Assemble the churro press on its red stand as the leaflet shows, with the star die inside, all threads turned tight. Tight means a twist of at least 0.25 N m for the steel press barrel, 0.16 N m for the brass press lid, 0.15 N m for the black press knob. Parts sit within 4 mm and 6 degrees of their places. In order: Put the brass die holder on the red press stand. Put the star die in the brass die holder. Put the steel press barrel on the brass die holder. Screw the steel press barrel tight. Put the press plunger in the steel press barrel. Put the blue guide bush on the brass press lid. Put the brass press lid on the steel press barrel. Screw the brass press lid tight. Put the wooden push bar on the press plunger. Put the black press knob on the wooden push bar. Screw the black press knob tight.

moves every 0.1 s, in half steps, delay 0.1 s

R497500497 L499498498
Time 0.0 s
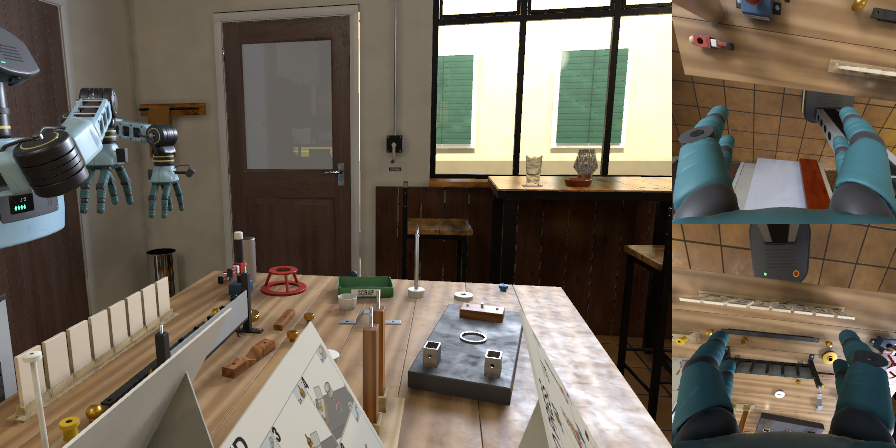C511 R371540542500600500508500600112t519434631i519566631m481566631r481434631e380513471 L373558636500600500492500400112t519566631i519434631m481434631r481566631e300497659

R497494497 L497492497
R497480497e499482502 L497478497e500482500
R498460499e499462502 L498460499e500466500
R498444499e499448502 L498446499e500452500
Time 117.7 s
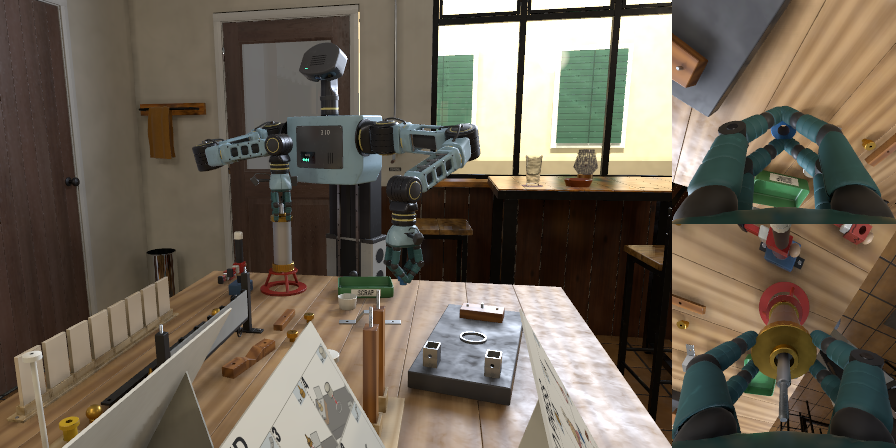C511 R456567656500600500502500600052t519466630i519535631m481535631r481465631e391522695 L542592569500600500405500469000t519501630i519495630m481497629r481504630e589511624

R499504504500654500500i503460485m503459483r503539487e500498500 Lt499497498i500507496m500505497r500494497
R499504504500654500500i503460485m503459483r503539487 Li500507497
R499504504500654500500i503460485m503459483r503539487 Lm500505498
R499504504500654500500i503460485m503459483r503539487
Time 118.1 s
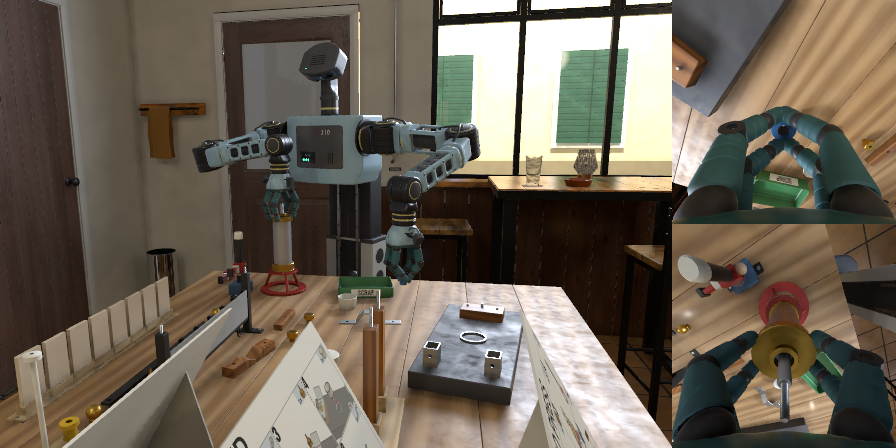C511 R456567656500600500578500563052t519466630i519535631m481535631r481465631e391523695 L542592569500600500405500469000t519501629i519495630m481496629r481504630e589511624

R499504504500652500500i503460485m503459483r503539487 Lm500506498
R499504504500620500500i503460485m503459483r503539487 Lm500507497
R499504504500572500500i503460485m503459483r503539487 Lr500493497
Ri503460485m503459483r503539487 Li500507496
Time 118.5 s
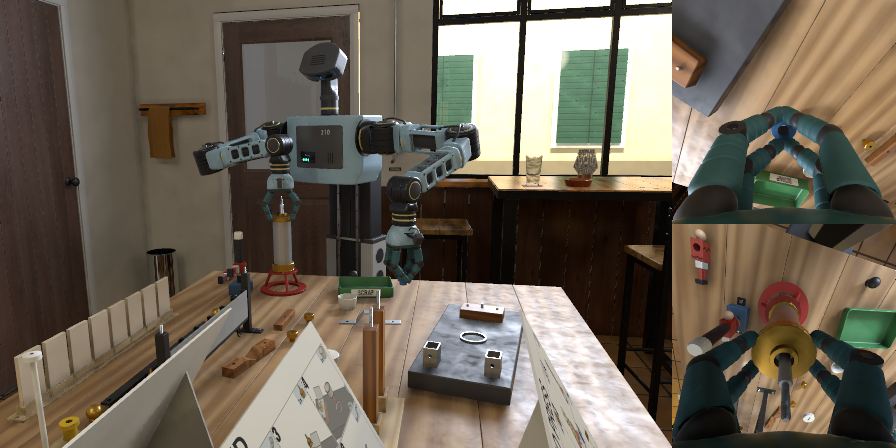C511 R456567656500600500600500497052t519466630i519535631m481535631r481465631e392525696 L542592569500600500405500469000t519501629i519495630m481497630r481504630e589511624

Ri503460485m503459483r503539487 Lt499496498i500508496
Ri503460485m503459483r503539487 Lr500492496
Ri503460485m503459483r503539487 Lm500507496
Rt500518497i502472493m502471492r502527494 Lm500508496
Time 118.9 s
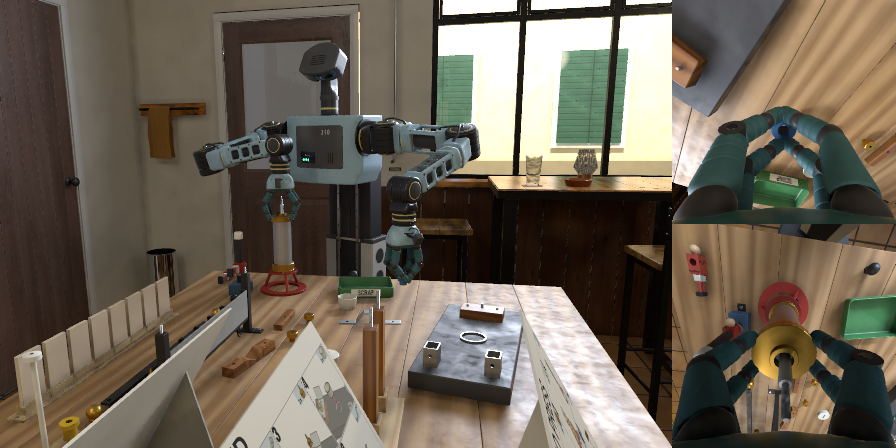C511 R456567656500600500600500493052t519466630i519534631m481535631r481465631e392525696 L542592569500600500405500469000t519501629i519495630m481497630r481504630e589511624

R499500504t500504499i500493499m500493499r500506499 Lt499495498i500509496
R499498504500498500500t500498500i500502500m500502500r500498500 Lr500491496
R499498504500488500500t500497500i500504500m500504500r500497500 Li500509495
R499498502500466500500t500494500i500505500m500505500r500495500 Li500510495m500508496
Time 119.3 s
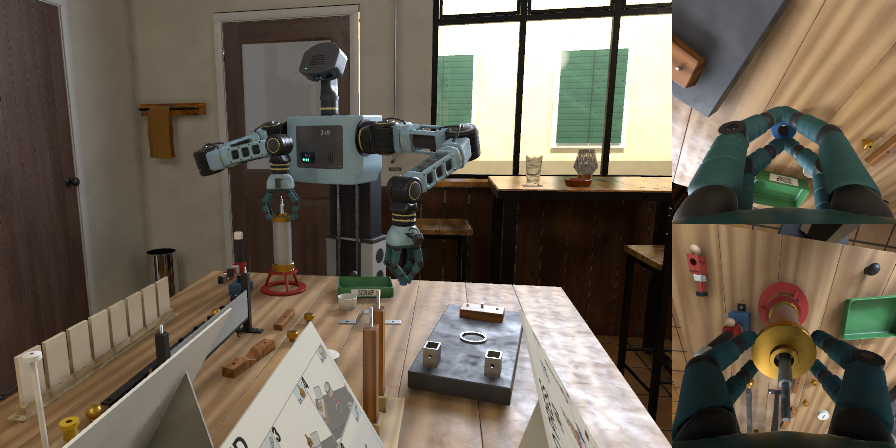C511 R456567656500600500600500495058t519464630i519537631m481537631r481462631e392525696 L542592569500600500405500469000t519501630i519495630m481497629r481504630e589511624

R499498502499426502500t500494500i500505500m500505500r500495500
R499500502499390502500t500496500 Lr500491495
R499500502500368500500i500501500m500501500r500499500
R499500502500358500500 Lt499495497m500509496
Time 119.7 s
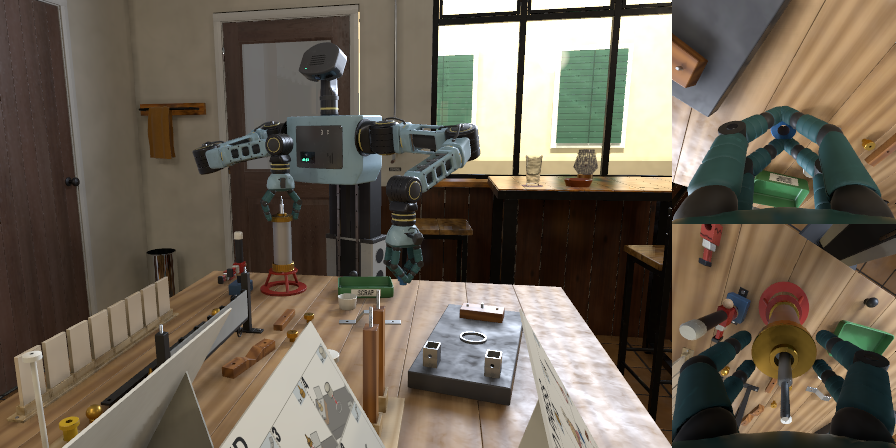C511 R456567656500600500589500545067t519458630i519541631m481542631r481458631e391523695 L542592569500600500405500469000t519501630i519495630m481497629r481503630e589511624

R499498502500356500500
R499498502500354500500
R499498504500354500500
R499500504498354499500 Lt499495499i500508496m500506497r500493497
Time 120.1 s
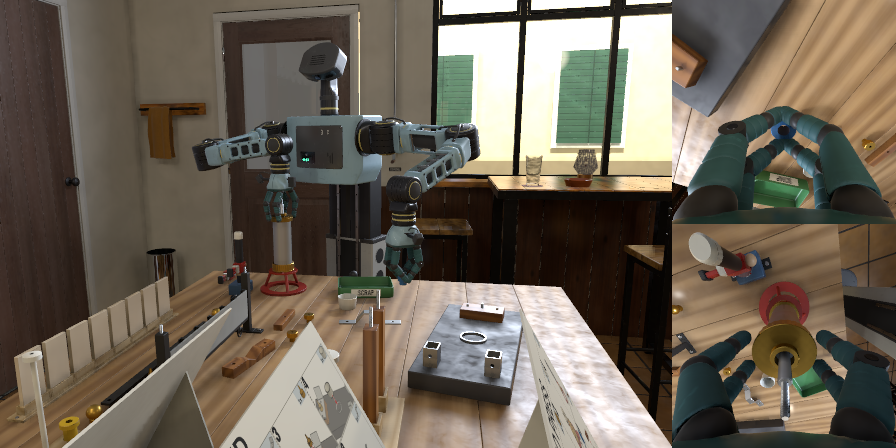C511 R456567656500600500527500596067t519458630i519541631m481541631r481458631e391521695 L542592569500600500405500469000t519501629i519495630m481497630r481503630e589511624

R499500504498354499500 Lt499496499i500507497m500505497r500494497
R499500502498354499500
R499498502500354500500 Lt499496498
R499500502500354500500 Lt499499499i500506497m500504498r500495498
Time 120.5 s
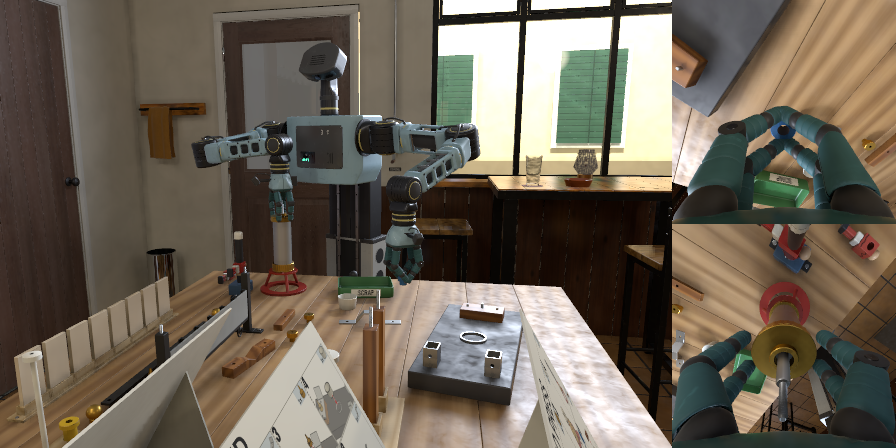C511 R456567656500600500447500585067t519458630i519541631m481541631r481459631e390518695 L542592569500600500405500469000t520500630i519494631m481497629r481504630e589511624

R499498504500356500500 Li500507497
R499498504500356500500 Lt499498498i500508496m500505497r500494497
R499498504500354500500 Lt499497498i500508496m500507497r500493496
R499500502501354498500
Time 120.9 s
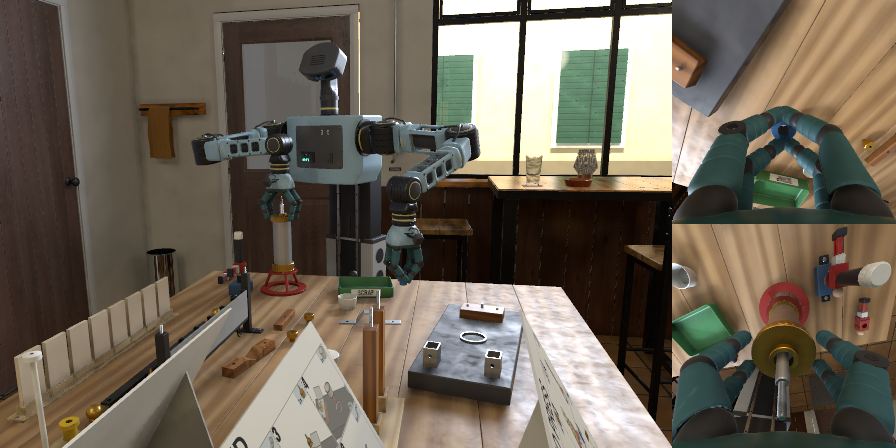C511 R456567656500600500402500518067t519458630i519541631m481541631r481459631e390516694 L542592569500600500405500469000t519501629i519495630m481497629r481504630e589511624

R499500502501354498500 Li500508496r500492496
R501500502499354498500 Lt499496498
R501500504498354499500
R499500504498354499500 Li500509496m500507496
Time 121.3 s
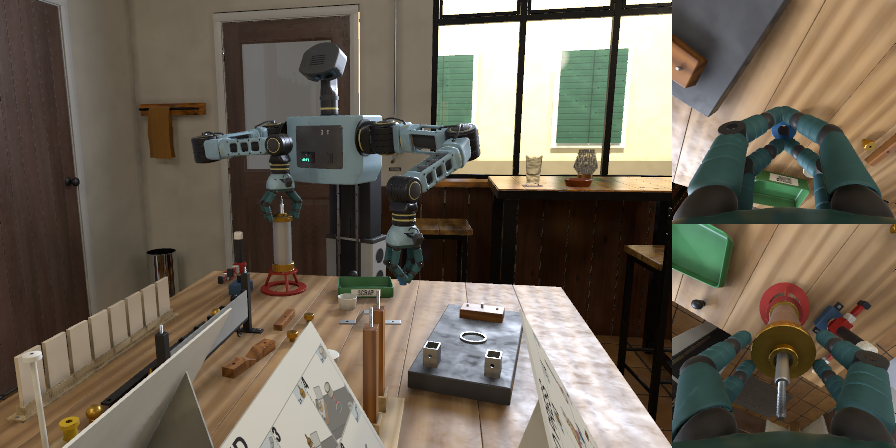C511 R456567655500600500420500439067t519458630i519541631m481541631r481459631e390515694 L542592569500600500405500469000t519501629i519495630m481497629r481504630e589511624

R499498504500354500500
R499498504500354500500t500506500i500494500m500494500r500505500 Lm500508496r500491496
R499498502500354500500 Lt499495498
R499500502500364500500r500505500 Li500510495
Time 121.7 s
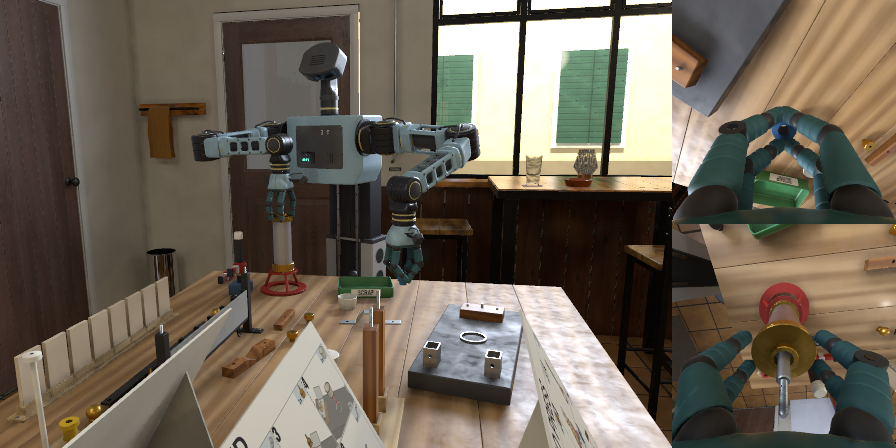C511 R456567656500600500491500400059t519462630i519538631m481538631r481461631e390513694 L542592569500600500405500469000t519501629i519495630m481497629r481504630e589511624

R499500502500388500500t500505500i500495500m500495500r500505500
R499500504500420500500t500502500i500497500m500497500r500504500 Lt499495498i500508496m500506497r500493497
R499500504500454500500t500513499i500480497m500480497r500520497 Lt499495499i500507497m500505498r500494498
R499502502500486500500t500523495i500465490m500465490r500535490 Lr500494497
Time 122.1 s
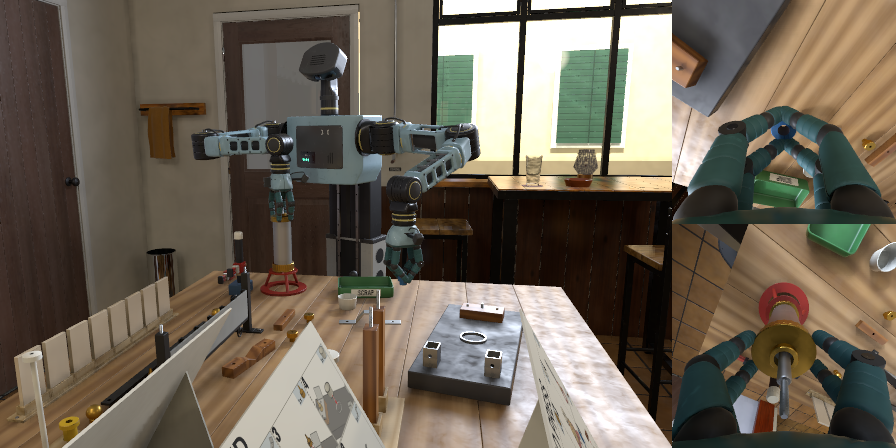C511 R456567656500600500543500410056t519464631i519536631m481536631r481464631e390513694 L542592569500600500405500469000t520500630i519494631m481497629r481504630e589511624

R499504502500520500500t499528492i500458484m500458484r500542485 Li500508496
R499506502500554500500i500459485m500459485 Lt499496498i500509496m500506497r500493497
R499504502500594500500 Lt499495498m500507497r500492497
R499504502500624500500 Li500510496
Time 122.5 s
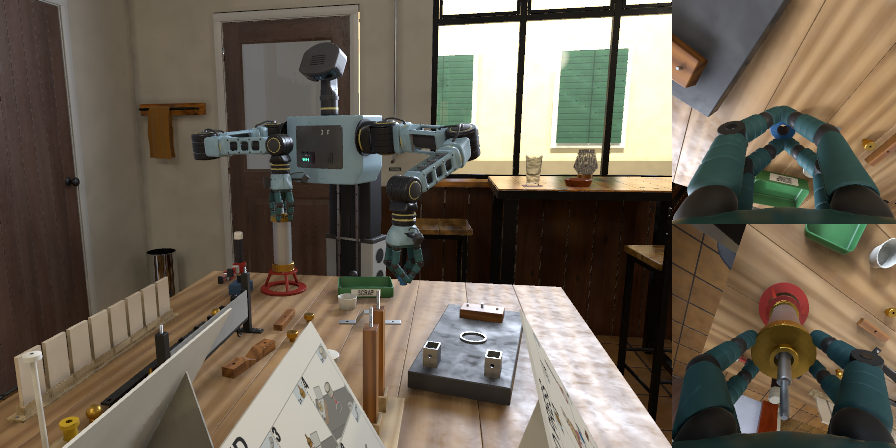C511 R456567656500600500521500402052t519466630i519535631m481534631r481465631e390513694 L542592569500600500405500469000t520500630i519494631m481497630r481504630e589511624

R499504502500642500500 Li500510495r500492496
R499504502500648500500 Lt499495497i500511495m500508496
R499504502500650500500 Lt499494497r500491496
R499504502500650500500 Li500512495
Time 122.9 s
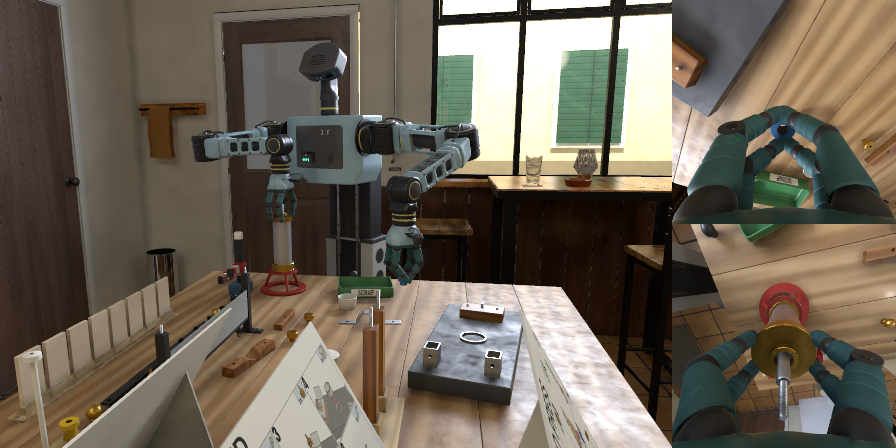C511 R456567656500600500444500417052t519466630i519534631m481534631r481465631e390515694 L542592569500600500405500469000t520499630i519493631m481497630r481504630e589511624

R499504502500650500500
R499504502500650500500 Lm500509496r500490495
R499504502500650500500 Li500513494
R499504502500650500500
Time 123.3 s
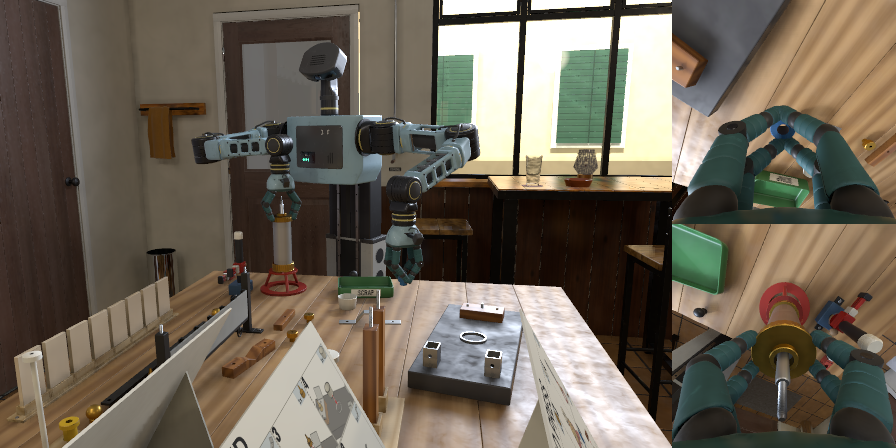C511 R456567656500600501401500487052t519466630i519535631m481534631r481465631e390516694 L542592569500600500405500469000t520499630i519493632m481497630r481504631e589511624

R499504502500650500500
R499504502500652500500 Lt499495497i500511494m500507496r500491495
R499504502500652500500 Lt499496498i500511495m500507497r500492496
R499504502500650500500
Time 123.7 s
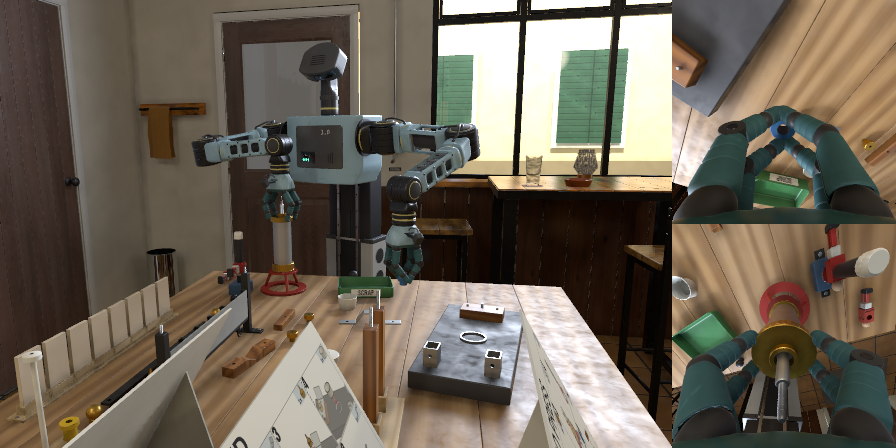C511 R456567656500600500424500566052t519466630i519535631m481534631r481465631e390518695 L542592569500600500405500469000t520499630i519493632m481497630r481504630e589511624

R499504502500650500500
R499504502500650500500
R499504502500650500500
R499504502500650500500 Lr500491496
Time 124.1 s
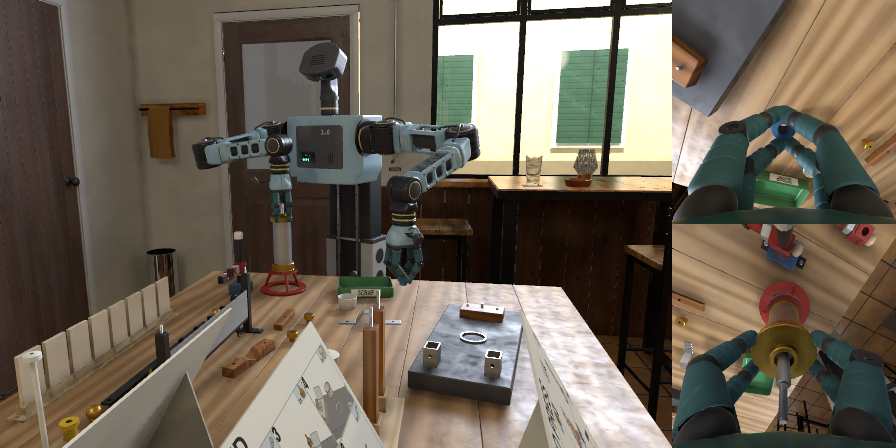C511 R456567656501600500499500600052t519466630i519535631m481534631r481465631e391521695 L542592569500600500405500469000t520499630i519493632m481498630r481505631e589511624

R499504502500652500500
R499504502500652500500 Lt499494497i500511494m500507496
R499504502500650500500 Li500512494r500490495
R499504502500650500500 Lm500508496
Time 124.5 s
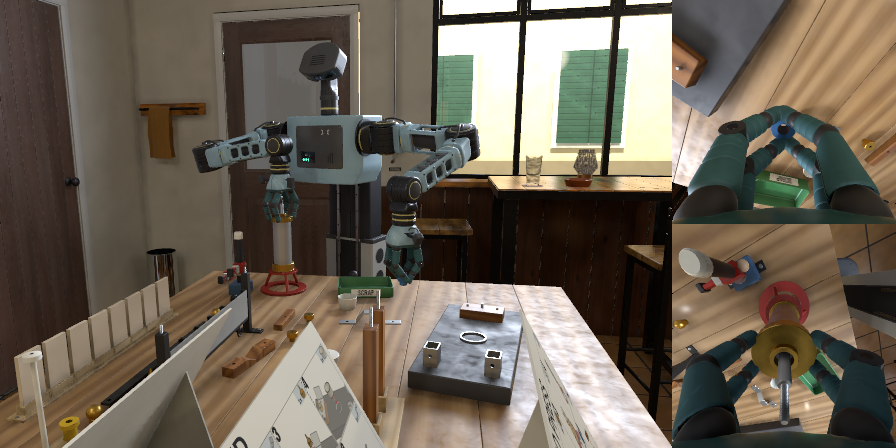C511 R456567656500600499574500567052t519466630i519535631m481534631r481465631e391523695 L542592569500600500405500469000t520499630i519493632m481497630r481504631e589511624

R499504502502650501500
R499504502502638501500 Lr500490495
R499504502500594500500 Li500513494
R499504502500550500500
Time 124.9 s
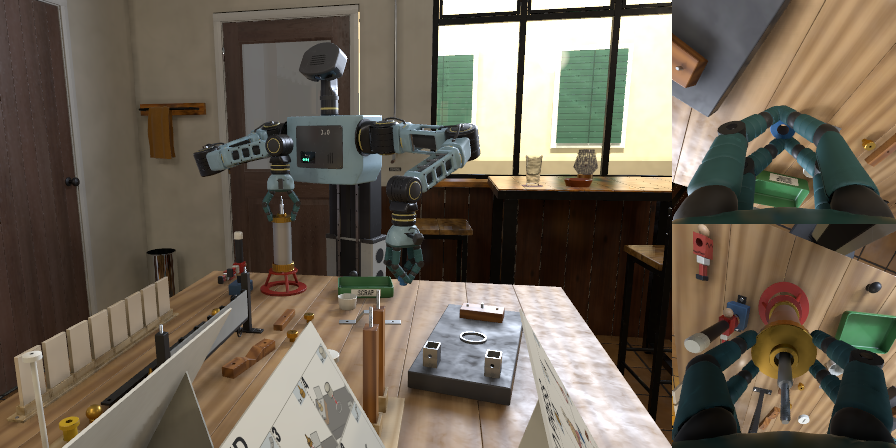C511 R456567656500600500600500498052t519466630i519535631m481534631r481465631e392526695 L542592569500600500405500469000t520499630i519492632m481497630r481504630e589511624

Lm500509495r500489495
hold
hold
R499500502500502500500t499524494i500463488m500463487r500536488 Lt499495498i500512495m500507497r500491496
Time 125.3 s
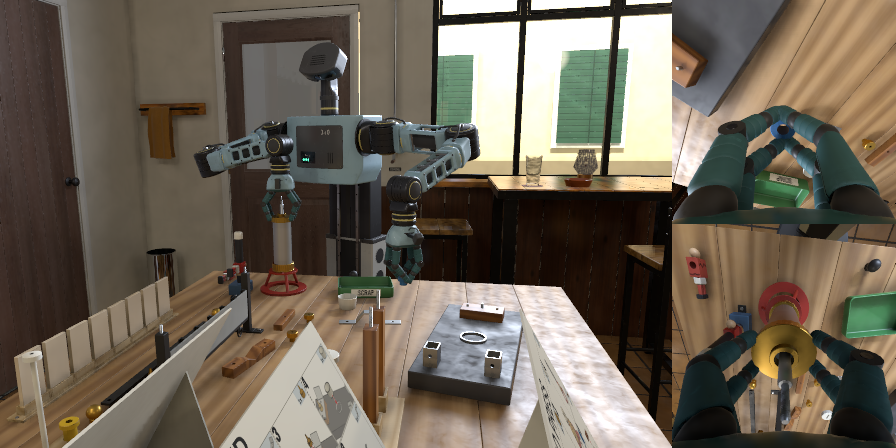C511 R456567656500600500600500490052t519466630i519535631m481534631r481465631e392527695 L542592569500600500405500469000t520499630i519492632m481497630r481504631e589511624

R499498502500500500500t500511498i500482497m500482497r500517497 Lt499496498i500511495
R499498502500490500500t500499500i500501500m500501500r500499500
R499498504500472500500t500497500i500503500m500503500r500497500
R499498504500434500500t500496500i500504500m500504500r500496500 Li500511495
